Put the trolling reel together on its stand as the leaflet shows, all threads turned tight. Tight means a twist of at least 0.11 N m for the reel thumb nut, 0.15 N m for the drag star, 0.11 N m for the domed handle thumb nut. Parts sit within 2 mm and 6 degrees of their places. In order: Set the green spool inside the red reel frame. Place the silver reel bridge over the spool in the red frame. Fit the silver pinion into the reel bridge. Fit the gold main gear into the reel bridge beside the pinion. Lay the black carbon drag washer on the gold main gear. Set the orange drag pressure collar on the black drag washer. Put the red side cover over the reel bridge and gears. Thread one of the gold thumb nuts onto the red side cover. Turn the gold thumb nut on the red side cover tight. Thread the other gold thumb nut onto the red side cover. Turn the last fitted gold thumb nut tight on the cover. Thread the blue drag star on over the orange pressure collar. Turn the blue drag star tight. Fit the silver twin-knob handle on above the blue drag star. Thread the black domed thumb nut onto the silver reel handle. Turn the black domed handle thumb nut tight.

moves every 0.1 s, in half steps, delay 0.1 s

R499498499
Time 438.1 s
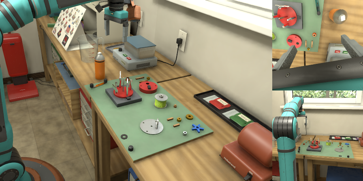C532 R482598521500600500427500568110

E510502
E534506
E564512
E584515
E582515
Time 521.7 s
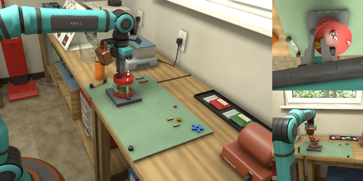C532 R490628493500600500563500423017

hold
R498496499500470500500
R498496499500426500500
R498496499500384500500
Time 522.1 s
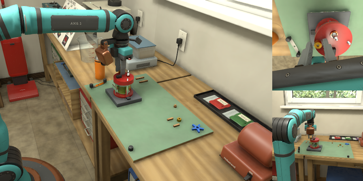C532 R490628493500600500566500425026

R497498500500360500500
R497498499500350500500
R497498499500346500500
R498498498500344500500
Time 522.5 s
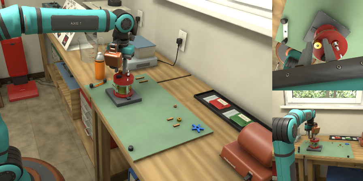C532 R490628493500600500598500480026

R498498500500344500500
R498498500500344500500
R498496499500344500500
R498496499500344500500
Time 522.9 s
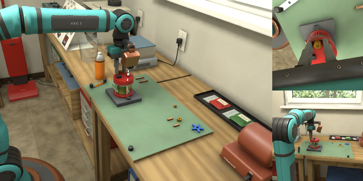C532 R490628493500600500581500559026

R497496500501344499500
R497498499502344499500
R497498499502344499500
R498498498500342500500
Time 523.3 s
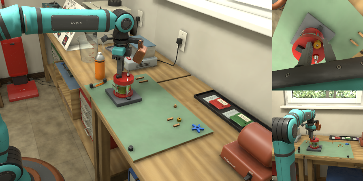C532 R490628493500600500510500599026

R498498500500342500500
R498498499500342500500
R498498499500344500500
R499498499500344500500
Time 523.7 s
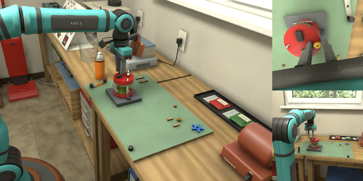C532 R490628493500600500433500574026

R497498500500344500500
R497498499500344500500
R498498498500344500500
R498498500500344502500
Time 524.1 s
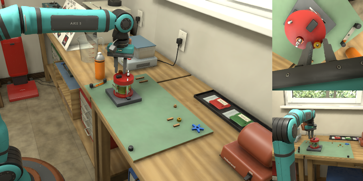C532 R490628493500600500401500490026

R498498500500344502500
R498498499500344500500
R498498499500366500500
R499496499500408500500
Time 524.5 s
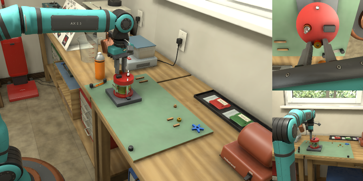C532 R490628493500600500440500420026

R497496499500452500474
hold
hold
R498498501
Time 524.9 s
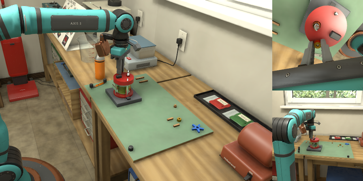C532 R490628493500600500466500406017

R498498501500520500500
R498498501500564500500
R498498501500608500500
R498498501500638500500
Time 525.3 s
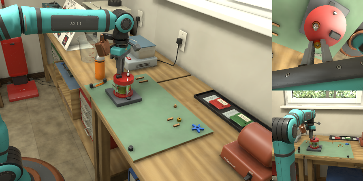C532 R490628493500600500458500409016

R497498499500650500500
R497498500500654500500
R497498501500656500500
R498498499500656500500
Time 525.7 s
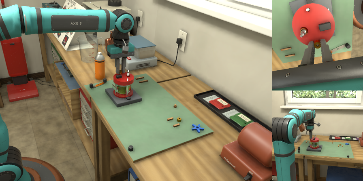C532 R490628493500600500404500472016

R498498500500656498500
R498498500500656498500
R498498500500656498500
R498498501499656498500
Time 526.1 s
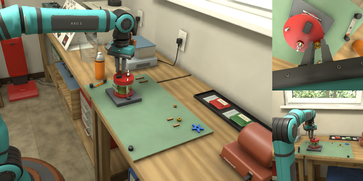C532 R490628493500600500410500543016

R497498500500656500500
R497498500500658500500
R497498501500658500500
R498498499500656500500
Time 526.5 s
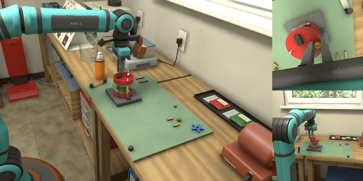C532 R490628493500600500471500596016

R498498500500656500500
R498498500500656500500
R498498501500656500500
R497498499500656500500
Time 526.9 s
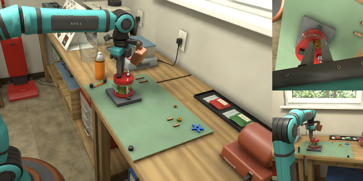C532 R490628493500600500560500580016

R497498500500656500500
R497498500500656500500
R497498501500656500500
R498498500500656500500
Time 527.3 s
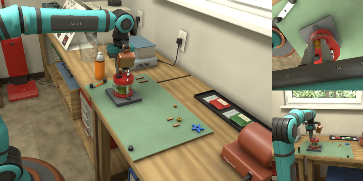C532 R490628493500600500598500519016

R498498500500656500500
R498498500500644500500
R498498501500602500500
hold
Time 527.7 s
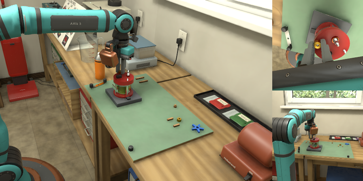C532 R490628493500600500581500441016

hold
hold
R497498500500502500500
hold
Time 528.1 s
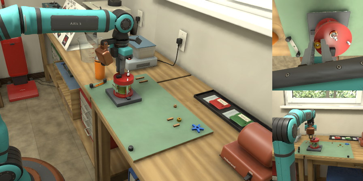C532 R490628493500600500564500423016

hold
R497498500500500500510
hold
hold
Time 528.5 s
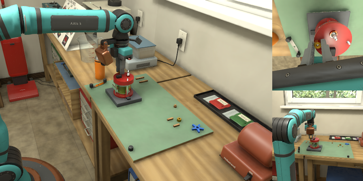C532 R490628493500600500564500423026

hold
R498498499500484500500
R498498499500444500500
R498498499500400500500
R499498499500366500500
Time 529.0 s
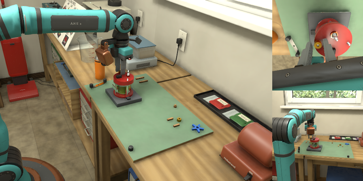C532 R490628493500600500569500428026

R497498500500352500500
R497496499500346500500
R498496499500344500500
R498496500500344500500
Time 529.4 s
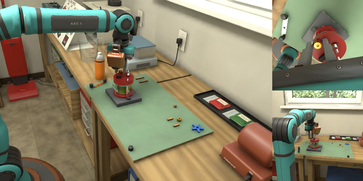C532 R490628493500600500600500493026

R498498500500344500500
R498498499500344500500
R498498499501344498500
R497498500501344499500
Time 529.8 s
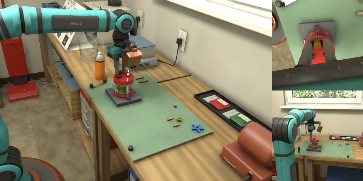C532 R490628493500600500572501569026

R497498499502344499500
R497498499500344500500
R498498498500344500500
R498498498500344500500
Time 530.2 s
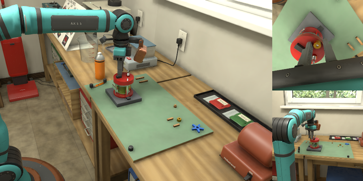C532 R490628493500600500498500600026

R498498500500344500500
R498498499500344500500
R497496500500344500500
R497496500500344500500
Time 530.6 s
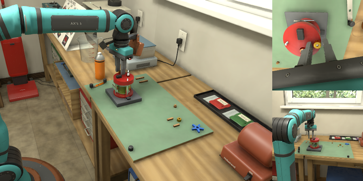C532 R490628493500600500425500566026

R497496499500344500500
R497498499501344502500
R498498498500342502500
R498498498500342500500
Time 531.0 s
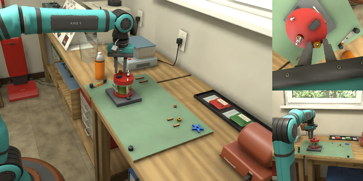C532 R490628493500600500401500488026

R498498499500344500500
R498498499500352500500
R497498500500390500500
R500498500500434500473
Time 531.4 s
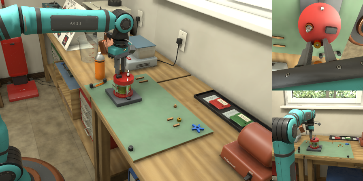C532 R490628493500600500449500414026

hold
hold
hold
R498498501500508500500
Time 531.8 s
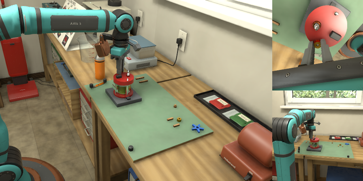C532 R490628493500600500467500406016

R498498501500548500500
R498498501500592500500
R498498501500630500500
R497498499500648500500
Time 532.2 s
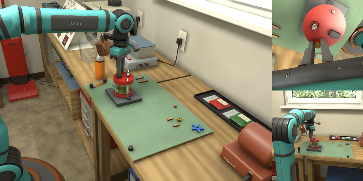C532 R490628493500600500451500413016

R499498498500654500500
R498498499500656500500
R498498499500656500500
R498498499501656498500
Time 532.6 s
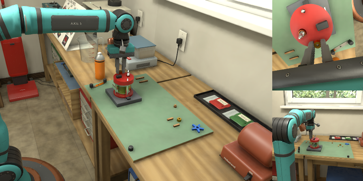C532 R490628493500600500401500485016

R498498500500656498500
R498498498500656498500
R497498499500656500500
R497498499500656500500
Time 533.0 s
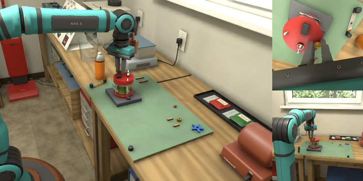C532 R490628493500600500416500554016

R497498500500656500500
R497498501500656500500
R496498499500656500500
R496498499500656500500
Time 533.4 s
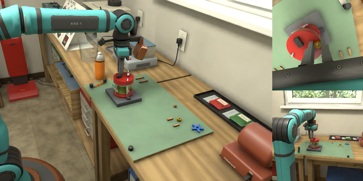C532 R490628493500600500483500599016

R496498500500656500500
R496498501500656500500
R496498502500656500500
R497498500500656500500
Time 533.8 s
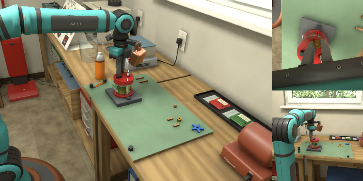C532 R490628493500600500562500579016

R497498500500658500500
R497498501500656500500
R498498501500656500500
R498498500500656500500
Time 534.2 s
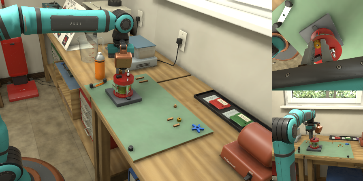C532 R490628493501600500600499507016

R498498500500654502500
R497498499501620502500
R497498499501576502500
hold
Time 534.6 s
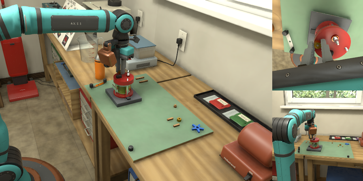C532 R490628493500600500575500434017

hold
hold
hold
R497498500500500500510
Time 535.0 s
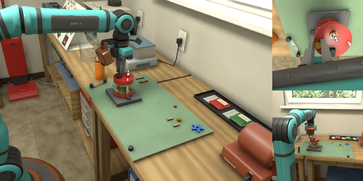C532 R490628493500600500564500423016

hold
R497496500
R498486499
R498472499
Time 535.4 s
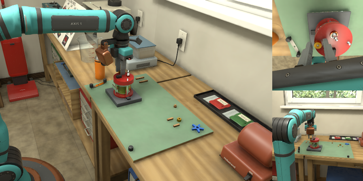C532 R490628493500600500564500423026

R505448494500488500500
R513426487500472500508
R535426472501448498500
R553442457500424500500
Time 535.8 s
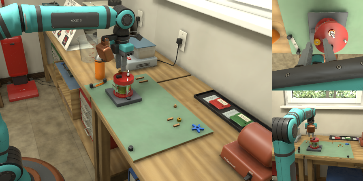C532 R491623492500600500568500426029

R569472445500408500500
R579500439500400500500
R581522436499396498500
R580534436499396498500
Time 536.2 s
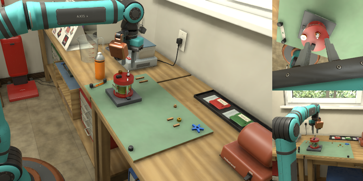C532 R501616485499600500592501462034

R579540438499394498500
R578544439500396498500
R578544438500394498500
R577544438500396498500
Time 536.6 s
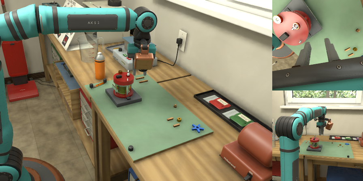C532 R515623474499600500597500523034

R578544439501394498500
R578544440500394500500
R579544439498394499500
R579544439499396499500
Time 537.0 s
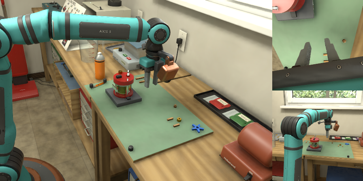C532 R526629466499600501575500567034

R578544440500396497500
R578546440501396497500
R576544440499394498500
R576546438500394500500
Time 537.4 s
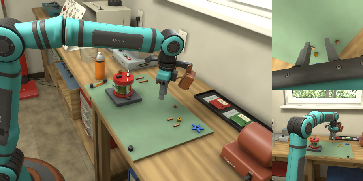C532 R538637457500600500528500596034

R573546443500400500500
R566548448500408500500
R552542461500428498500
R535534470501450498500
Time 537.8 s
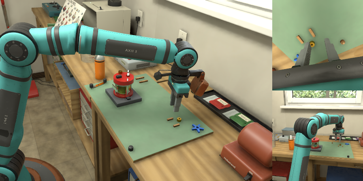C532 R551645447499600500469500595034

R519522484
R506510492500488500500
hold
R498500499
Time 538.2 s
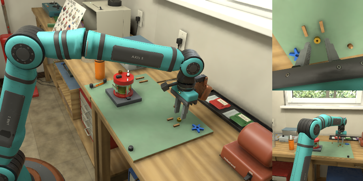C532 R555649445500600500454500589034

hold
R498498499
R498498499
R498508499
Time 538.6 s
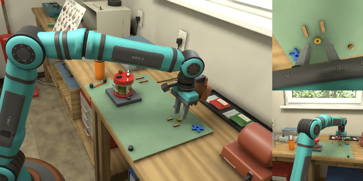C532 R555649444500600500454500589034

R498520499
R498530499
R497532501
R497522501
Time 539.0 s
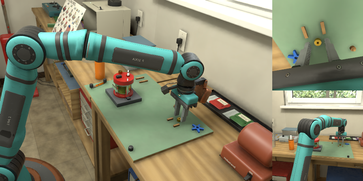C532 R555653444500600500454500589034

R497512501500500500466
hold
hold
hold
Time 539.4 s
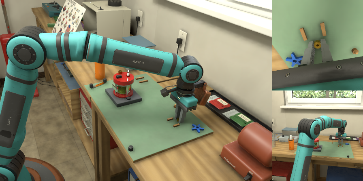C532 R555655444499600500454500589016

R498498499
R497488501
R494474503501498498500
R476452512499484497500
R454434523499464497500
R425422541500438500500
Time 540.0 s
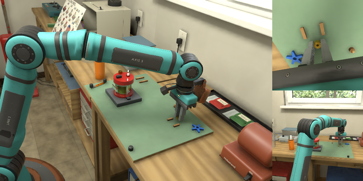C532 R554652445500600500450500587016

R399416558500418500500
R380418569500406500500
R367420573500400500500
R363422576501396502500
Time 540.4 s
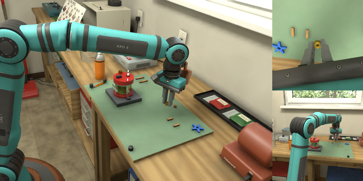C532 R539639454501600500419501559016

R361424576501396502500
R362426578501396502500
R362430577501398502500
R373442573500406502500
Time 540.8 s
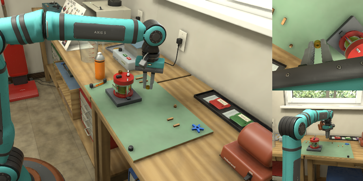C532 R518628465501600500400501507016

R386460562500418502500
R413482548500442502500
R441504531500464500500
R467510518502482501500
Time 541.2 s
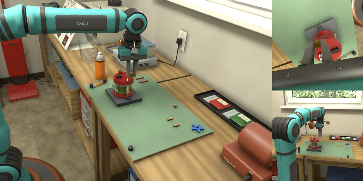C532 R502622475500600499406500466016

hold
R492502503
hold
hold
R498504499
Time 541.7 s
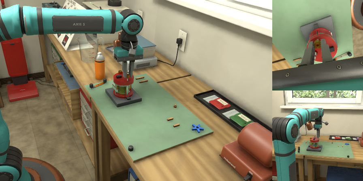C532 R499624477500600500408500461016

R498512499
R498520499
R497522501
R496516500
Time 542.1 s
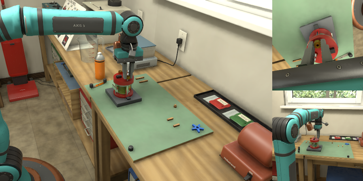C532 R499626477500600500408500461016

R496508500500506500500
R498500499500546500500
R497500501500590500500
R498500499500628500500
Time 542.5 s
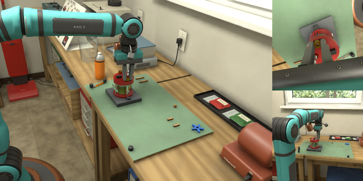C532 R499628476500600500404500471016

R498500500500646500500
R498500500500654500500
R498500500500656500500
R498500501500656500500
